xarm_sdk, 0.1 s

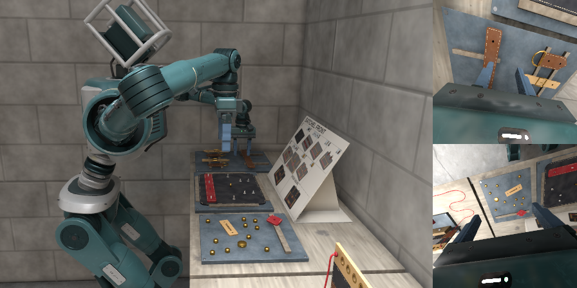R 333 -250 284, 0 0 -100, 0 100 0, 110. L 474 375 58, 0 -1 -100, -100 0 0, 48. Base. Camera 244 -1192 539, 7 96 -27, 100 -7 2
right.set_servo_cartesian([332.9, -250.5, 284.3, 180.0, 0.1, 180.0])
right.set_gripper_position(850)
left.set_servo_cartesian([474.2, 375.3, 57.7, 179.9, -0.5, -89.8])
left.set_gripper_position(371)
base.move(0.0, 0.0, 0.0)

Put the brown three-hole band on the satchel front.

left.set_servo_cartesian([500.4, 419.7, 56.7, 180.2, -0.2, -89.9])
base.move(-0.1, 0.2, 0.0)
